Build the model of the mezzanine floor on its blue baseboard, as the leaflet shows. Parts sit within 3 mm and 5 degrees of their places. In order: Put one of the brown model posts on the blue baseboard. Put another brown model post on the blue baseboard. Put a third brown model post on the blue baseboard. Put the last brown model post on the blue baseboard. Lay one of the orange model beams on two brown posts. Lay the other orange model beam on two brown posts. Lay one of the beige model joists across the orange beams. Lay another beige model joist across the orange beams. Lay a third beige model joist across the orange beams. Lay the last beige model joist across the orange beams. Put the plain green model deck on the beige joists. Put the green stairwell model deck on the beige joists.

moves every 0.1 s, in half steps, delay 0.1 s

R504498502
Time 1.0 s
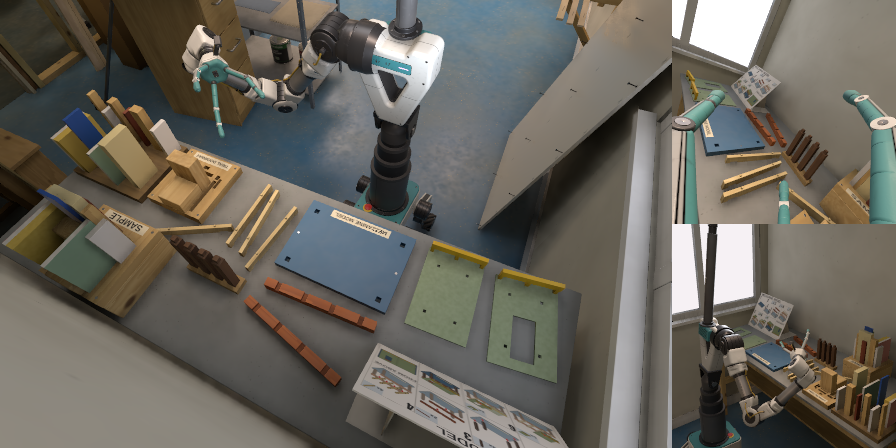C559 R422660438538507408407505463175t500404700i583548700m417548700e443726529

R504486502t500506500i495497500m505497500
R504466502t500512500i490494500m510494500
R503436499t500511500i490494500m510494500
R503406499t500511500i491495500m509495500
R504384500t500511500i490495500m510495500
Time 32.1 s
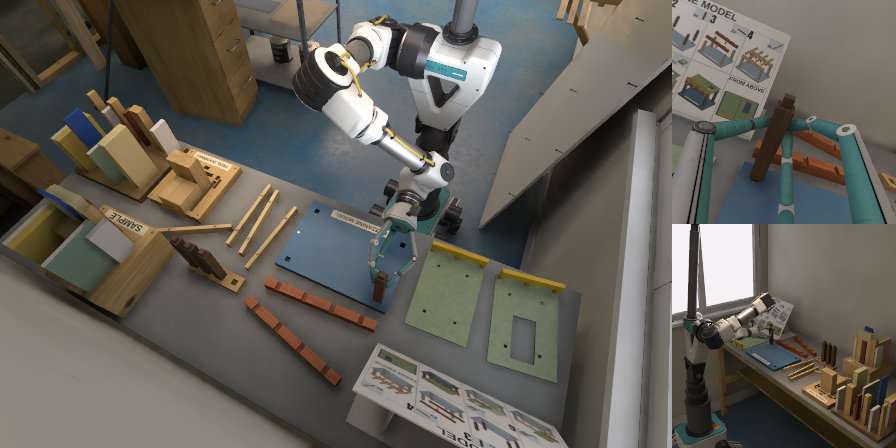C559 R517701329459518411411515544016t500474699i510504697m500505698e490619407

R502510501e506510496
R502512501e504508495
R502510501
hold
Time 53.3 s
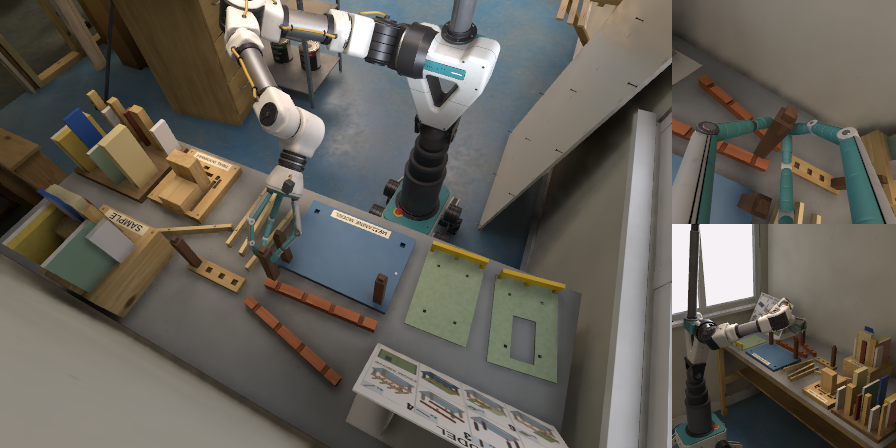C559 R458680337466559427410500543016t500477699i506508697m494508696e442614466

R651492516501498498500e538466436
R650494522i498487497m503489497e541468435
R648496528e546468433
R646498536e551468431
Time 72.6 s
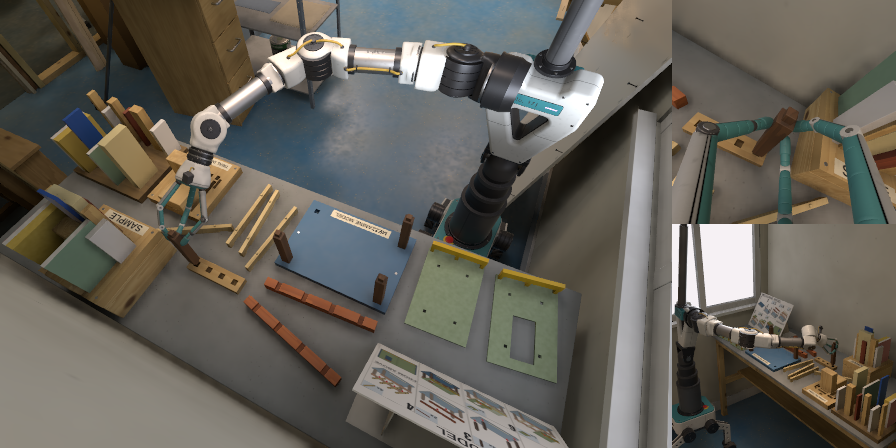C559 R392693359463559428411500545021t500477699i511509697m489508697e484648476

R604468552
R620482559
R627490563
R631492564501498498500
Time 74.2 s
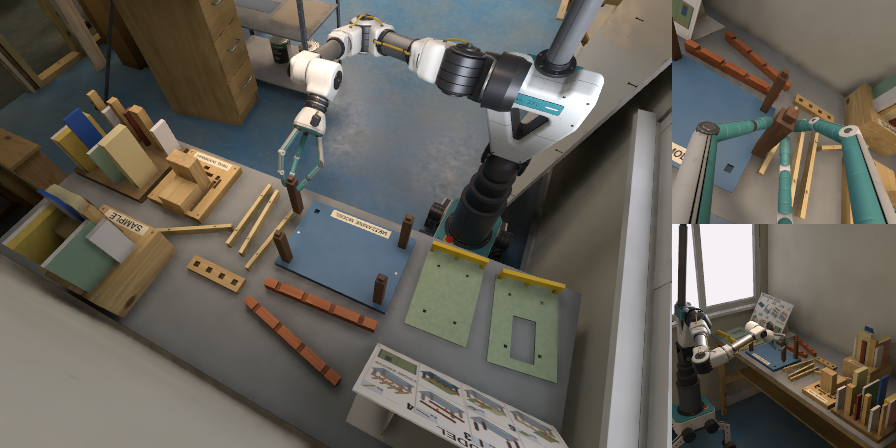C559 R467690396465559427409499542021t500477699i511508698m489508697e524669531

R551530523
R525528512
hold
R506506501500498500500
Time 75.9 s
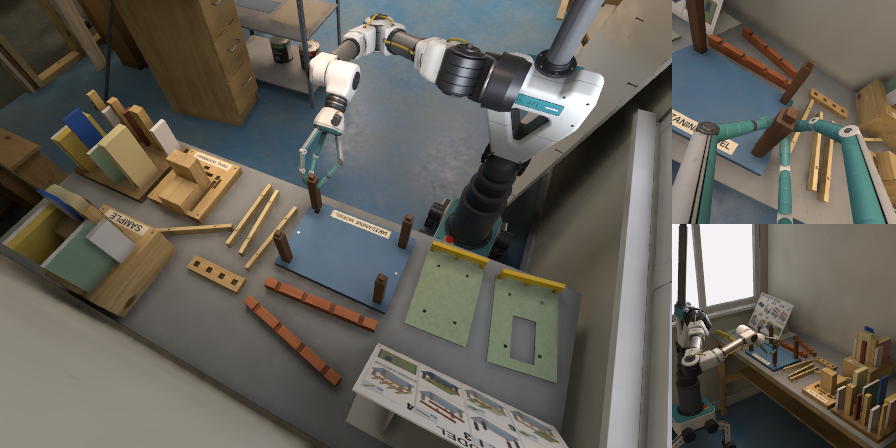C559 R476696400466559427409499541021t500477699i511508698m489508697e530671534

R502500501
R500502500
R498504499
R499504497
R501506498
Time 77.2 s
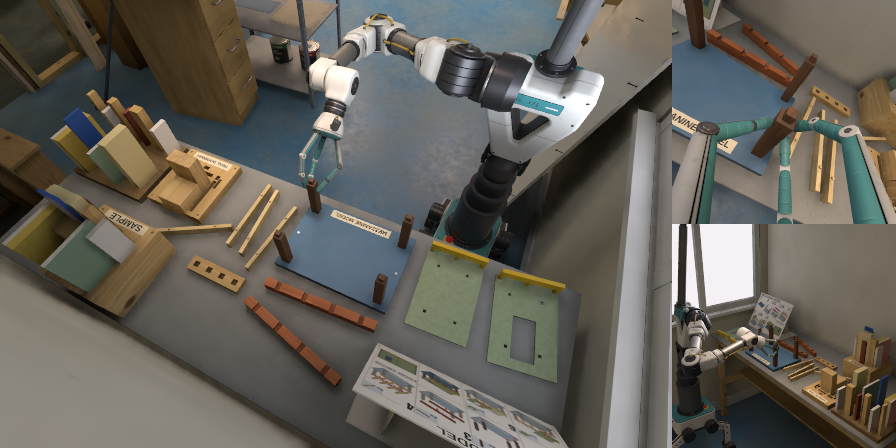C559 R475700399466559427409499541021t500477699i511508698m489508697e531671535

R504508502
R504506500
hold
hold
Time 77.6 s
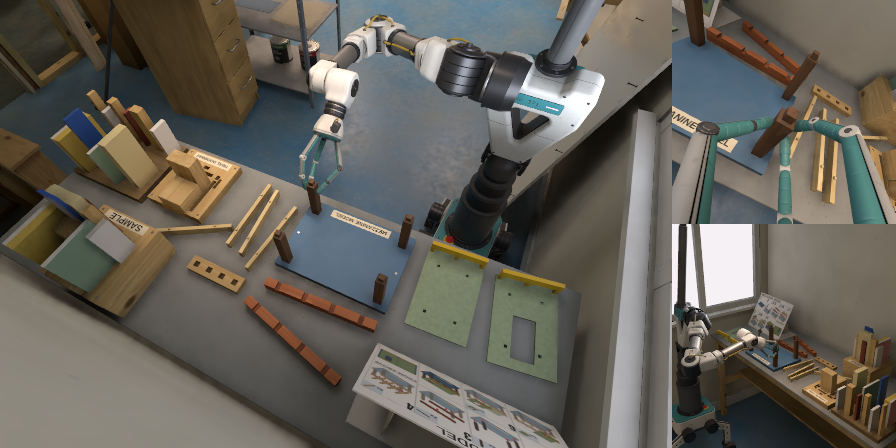C559 R475701400466559427409499541021t500477699i511508698m489508697e531672535

hold
Rt500515495i498493498m500494499
Rt500505499i500497500m500497500
Rt500499500i501500500m499500500
Rt500498500m498500500
Rt500498500i502500500m497500500
Ri503501500m497501500
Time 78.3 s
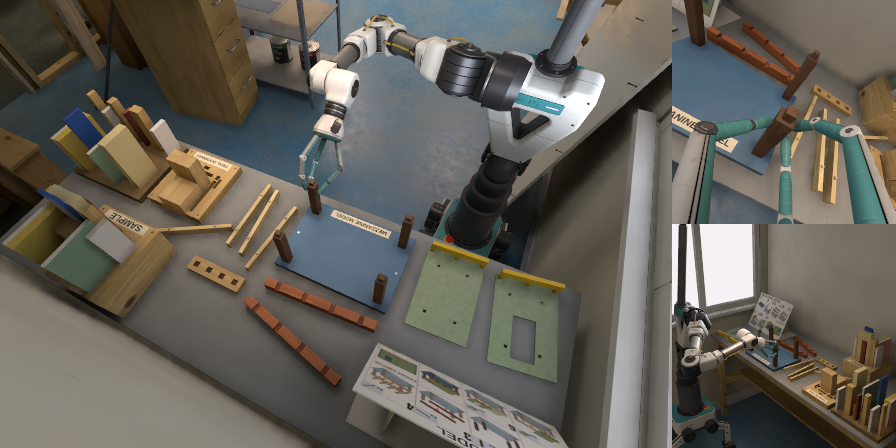C559 R475702400466559427409499541025t500474699i512510698m488510697e531672535

Rt500495500i508503501m493503501
Rt500493500i511505501m490505502
Rt500496500i509504501m490504502
Rt500501500
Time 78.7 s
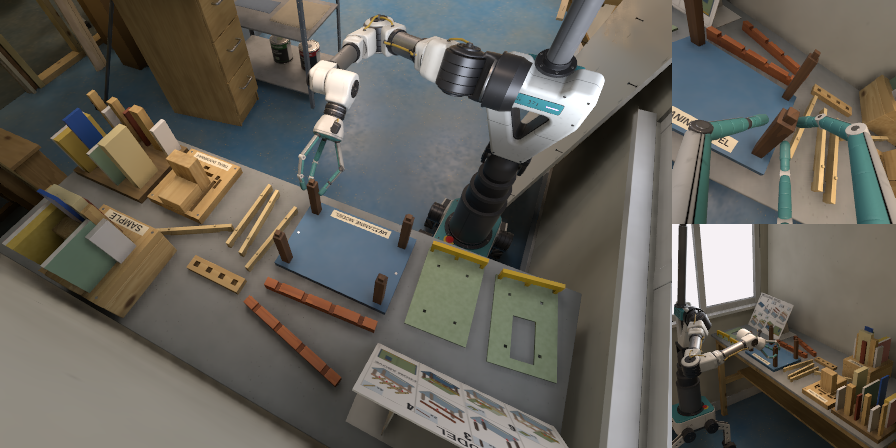C559 R475702399466559427409499541042t500468699i522514699m479514699e531672535

Ri502501500m497501500
hold
Ri501500500m499500500
hold
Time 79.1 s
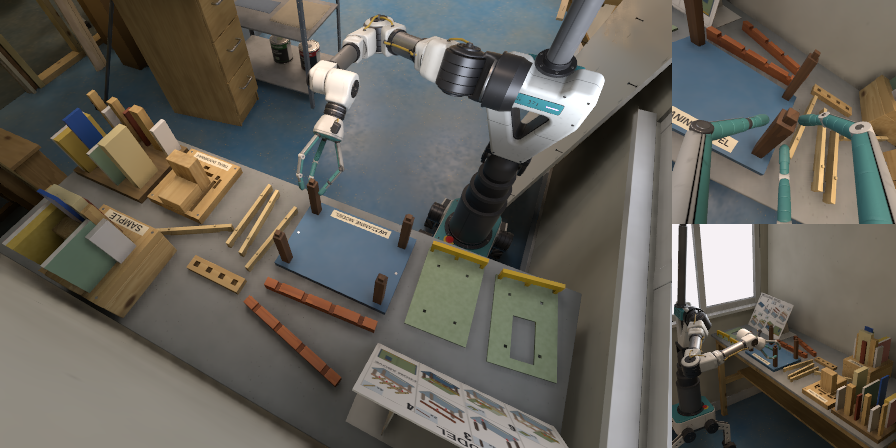C559 R475702399466559427409499541046t500470699i525515699m475515699e531672535

hold
hold
hold
hold
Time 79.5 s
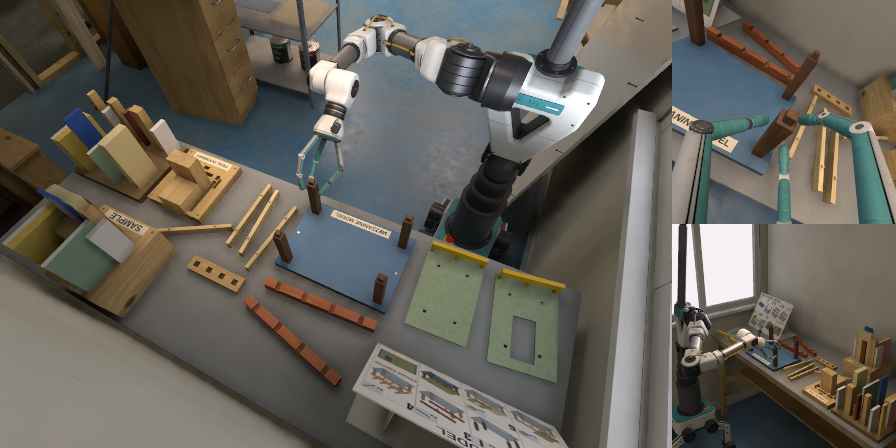C559 R475702399466559427409499541046t500470699i525515699m475515699e531672535

R507480510i501500500m499500500
R512464521
R518442532502496501500e526500514
R520426538506492501500e520500514
R522410528513482501500e487488494
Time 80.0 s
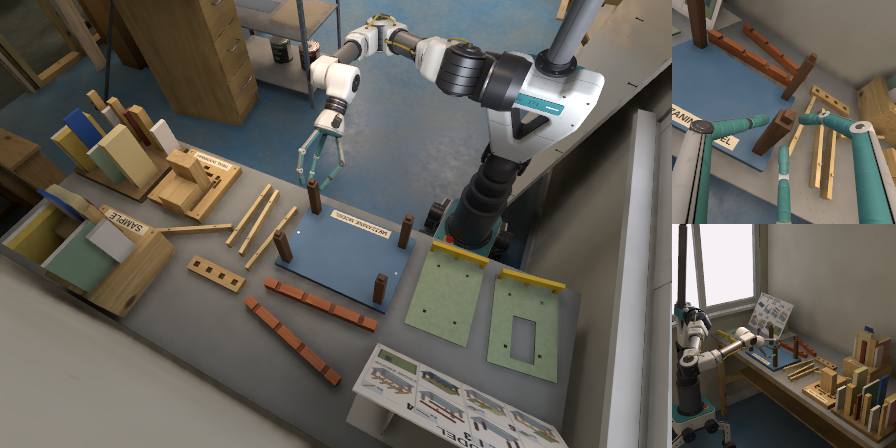C559 R476696403467559427409499541047t500470699i526515699m474515699e534672536

R522400510520474500500e450468479
R521402474523466502500e407450453
R518414440525460503500e376436426
R515436410526458505500e361434404
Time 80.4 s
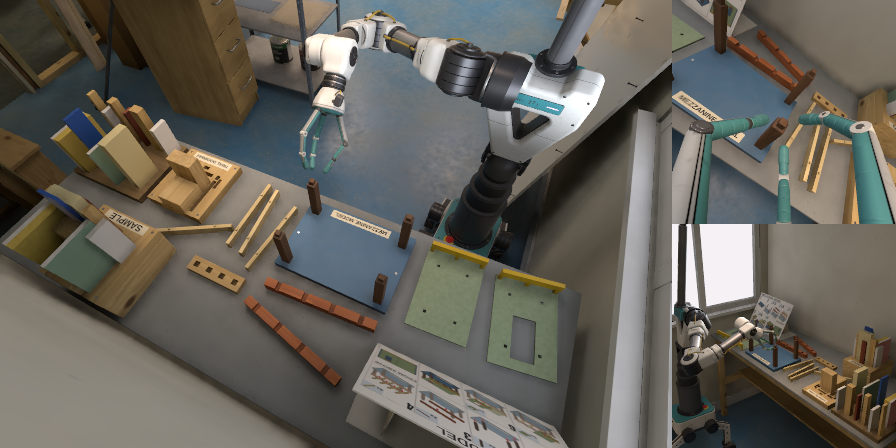C559 R479684405475565429405496530047t500470699i526515699m474515699e528668534

R511454395528458506500
R509472390527458508500
R508486387528458511500
R507498389525458512500
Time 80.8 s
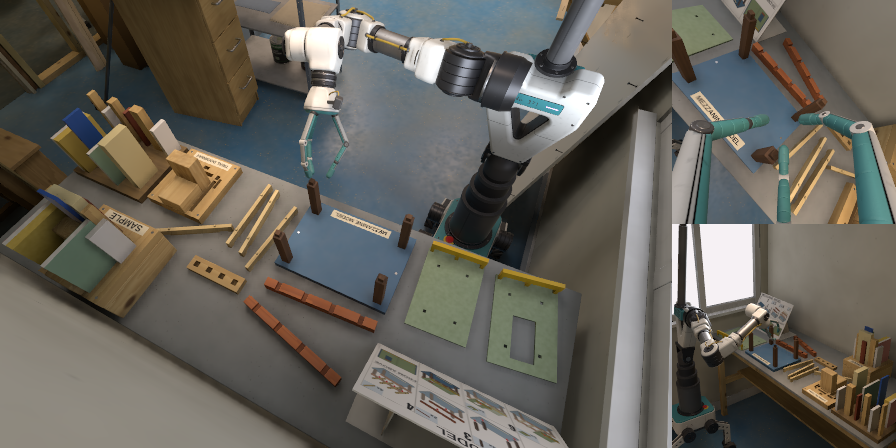C559 R482676388490577436401490503047t500470699i526515699m474515699e501654512

R504504390525458513500
R503512392524458515500
R504518396523458517500
R504524396522458519500
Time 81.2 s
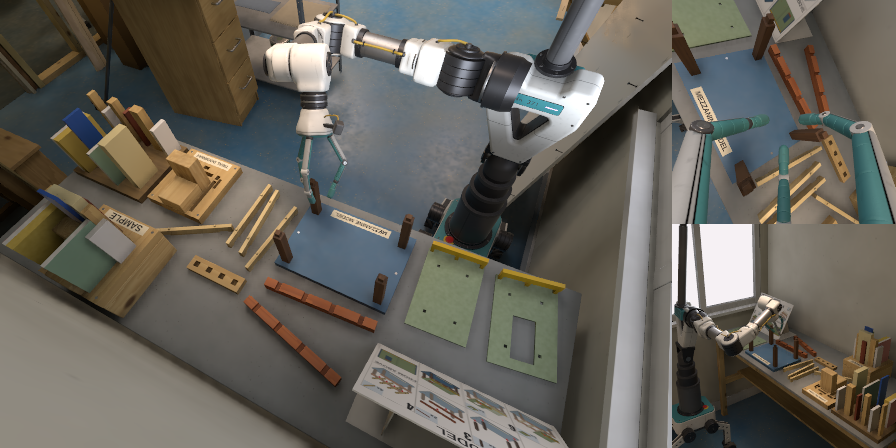C559 R482678371499585447404485478047t500470699i526515699m474515699e489646490

R503530398521458521500
R504536401521458521500e471472377
R503542402519458522500
R504546405518458524500
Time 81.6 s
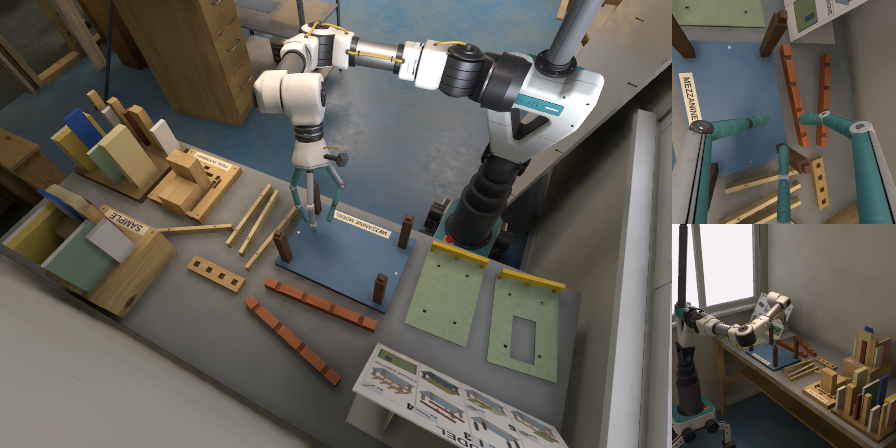C559 R482683356501591458414480454047t500470699i526515699m474515699e483641469

R503552407515458525500
R504560409514458526500
R502568413514458526500
R502576418512458527500
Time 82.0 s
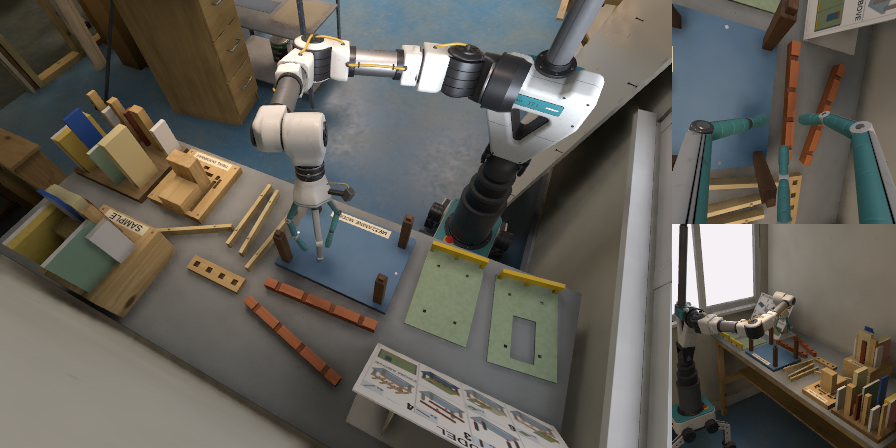C559 R482693341498594466430475433047t500470699i526515699m474515699e482640451

R502584424510458527500
R501594435507460527500e506516428
R500598447506464525500
R498588462504472520500
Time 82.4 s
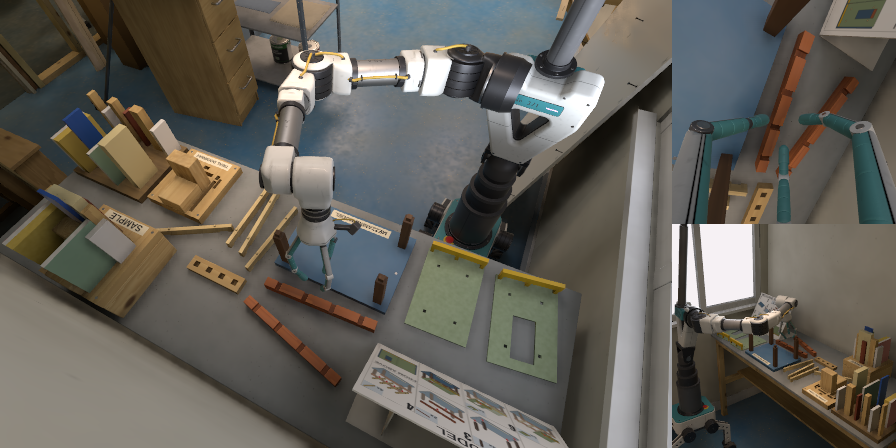C559 R481705331493595471448471419047t500470699i526515699m474515699e482641441

R500572476503482512500
R499546488
hold
hold
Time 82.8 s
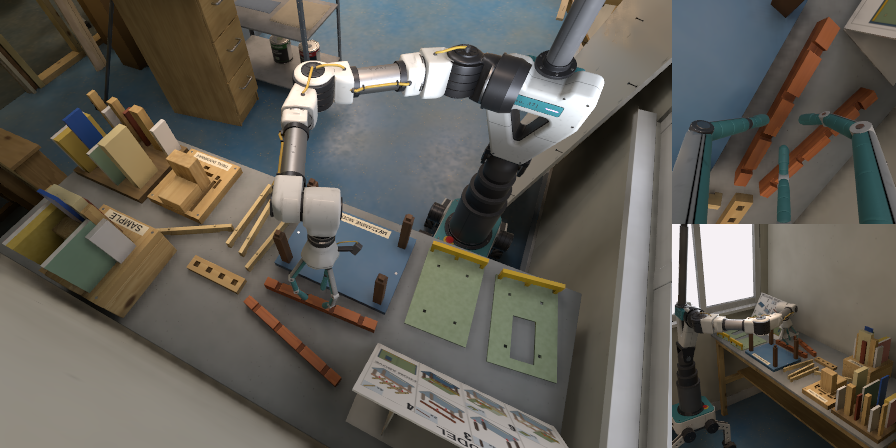C559 R480718325488595472462470413047t500470699i526515699m474515699e483645435

hold
hold
R502512501497500501500
R503528499
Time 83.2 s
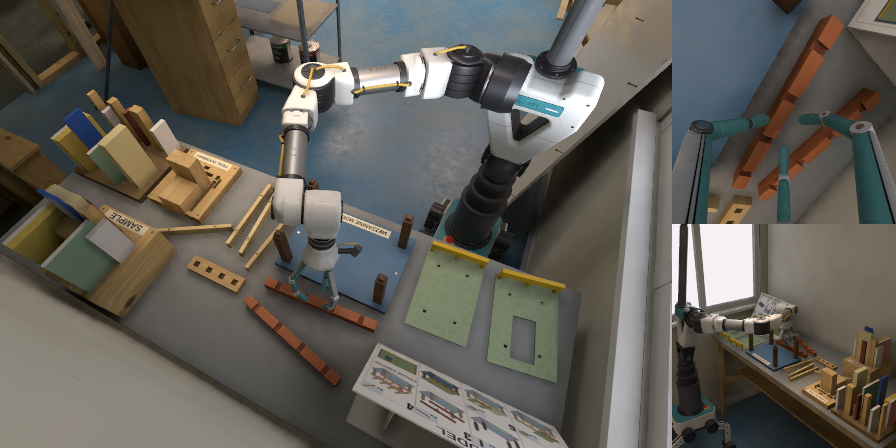C559 R480719325488595472462469413047t500470699i526515699m474515699e483645435

R501544498
R500548496
R501544494
R501536494
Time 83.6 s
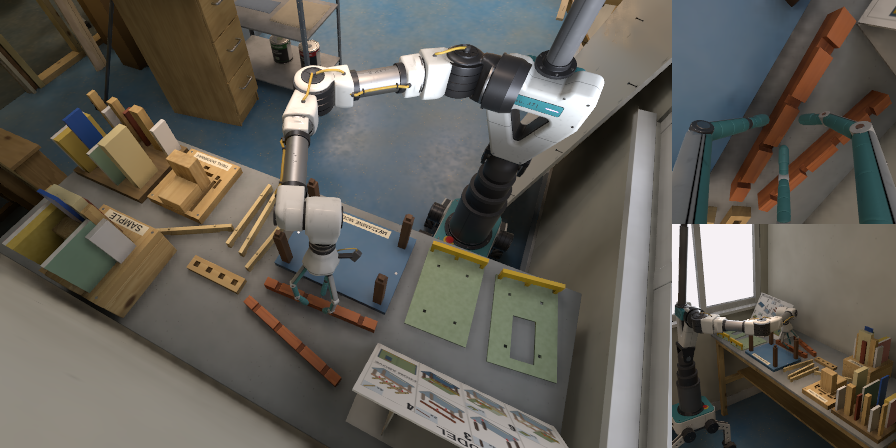C559 R479726325488595471462469413047t500470699i526515699m474515699e483648434

R502522496
hold
hold
Rt500503500i498499500m502499500
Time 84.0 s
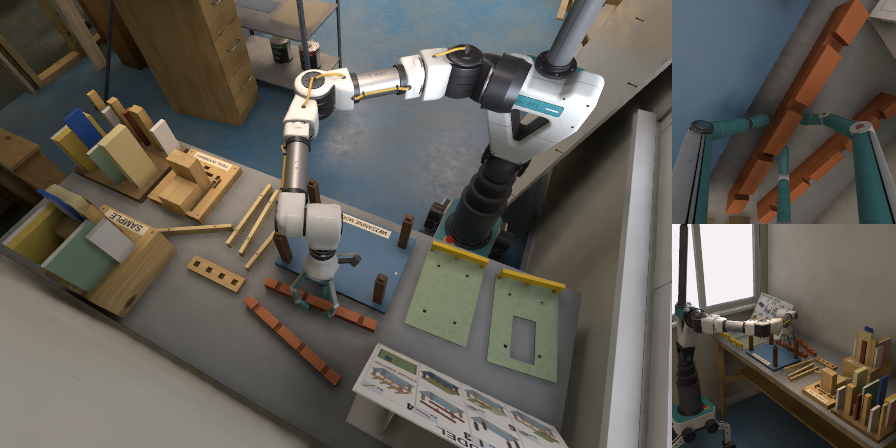C559 R479729324488595471462468413047t500470699i526515699m474515699e483649434

Rt500505500i496498500m504498500
Rt500505500
Rt500505500i496498500m504498500
Rt500505500i496498500m504498500
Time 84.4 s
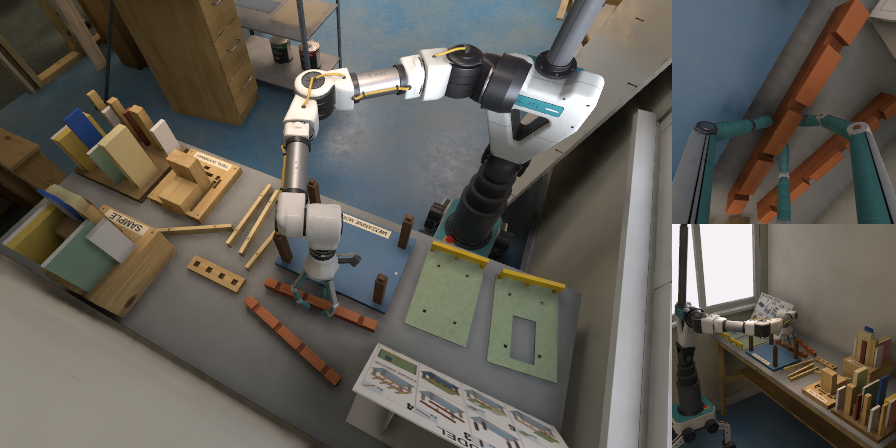C559 R479729324488595471462468413038t500475700i522513699m478513699e483649434

Rt500499500m504498500
Rt500499500i496497500m504497500
Rm504497500
Ri496497500m504497500
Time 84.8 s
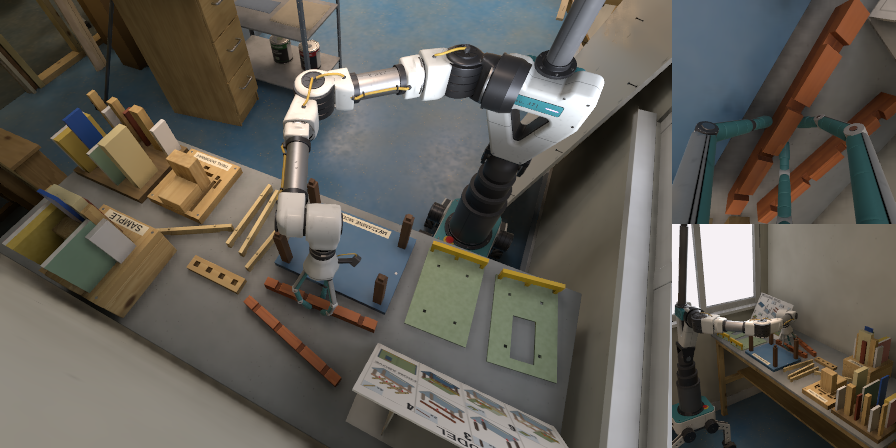C559 R479729324488595471462468413033t500475700i518511700m482511700e483649434

Ri496497500m504497500
Ri496497500m505496500
Ri496496500m505496500
Ri495496500m505496500
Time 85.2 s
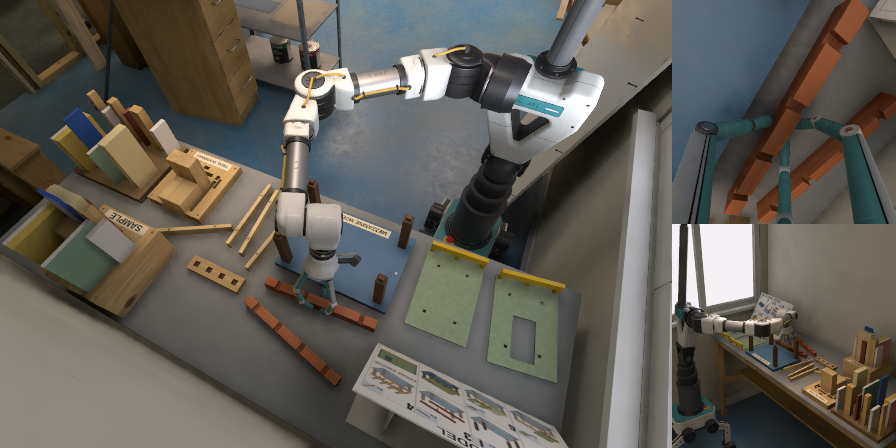C559 R479729324488595471462468413027t500474700i515509700m486509700e483649434

Ri495496499m506496499
Ri494496499m506495499
Ri494496499m506495499
Ri495496499m506495499
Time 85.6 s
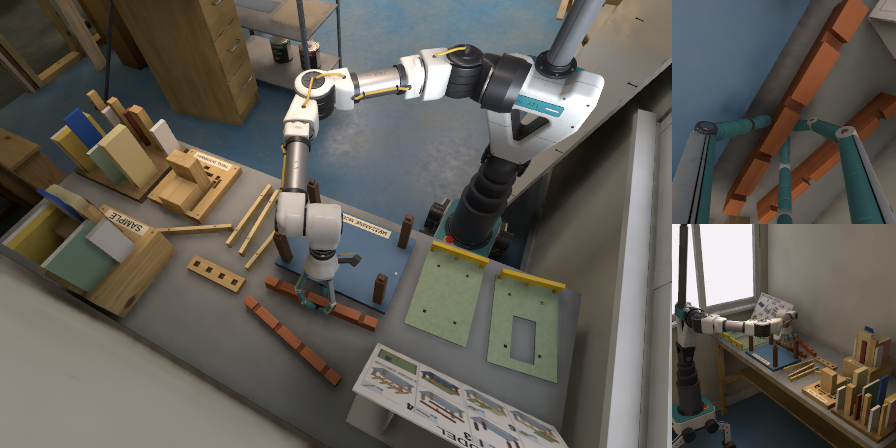C559 R479729324488595471462468413021t500473700i510507700m491507701e483649434

Ri495495499m506495499
Rt500502499m506495499
Ri495495499m505495499
Rt500504499i498497499m503496498
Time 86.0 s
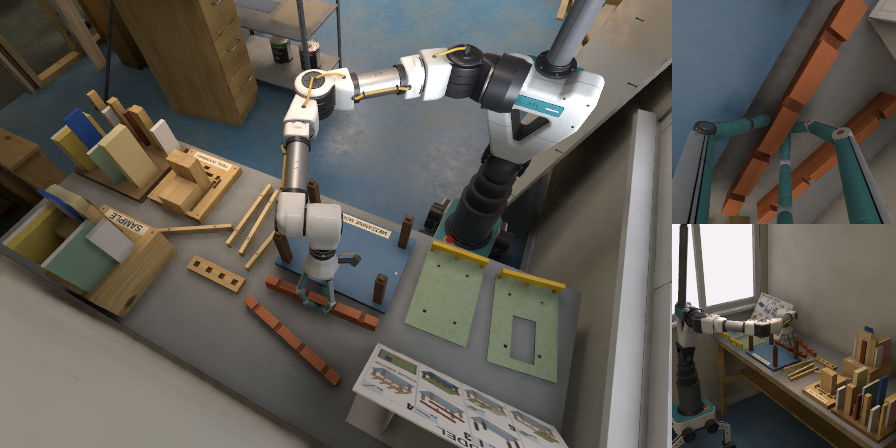C559 R479729324488595471462468413017t500472700i507506700m495505701e483649434

Rt500519495i482488491m519487490
Rt500533488i465478478m536477477
Rt500542483i455472468m546471467
Ri456472469
